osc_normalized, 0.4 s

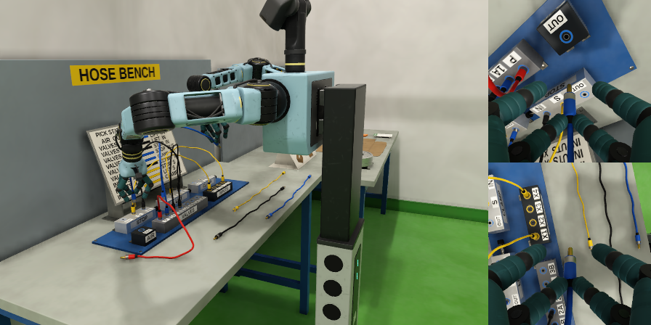R 412 -125 299, -8 -36 -93, -98 20 1, 40, tips 19 -29 131, 19 28 131, -19 10 132, -19 -9 132. L 519 239 169, 22 -19 -96, 61 79 -1, 40, tips 19 28 131, 19 -28 131, -19 -9 132, -19 10 133. Base. Camera -324 1145 574, 42 -87 -25, -90 -43 -2

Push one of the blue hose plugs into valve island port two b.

[0.135, 0.185, 0.060, -0.157, 0.039, -0.071, 0.28, 0.000, 0.000, 0.000, 0.000, 0.000, 0.000, 0.000, 0.000, 0.000, 0.000, 0.000, 0.000, 0.330, -0.105, -0.281, -0.015, -0.014, 0.125, 0.28, 0.000, 0.000, 0.000, 0.000, 0.000, 0.000, 0.000, 0.000, 0.000, 0.000, 0.000, 0.000, 0.000, 0.000, 0.000]
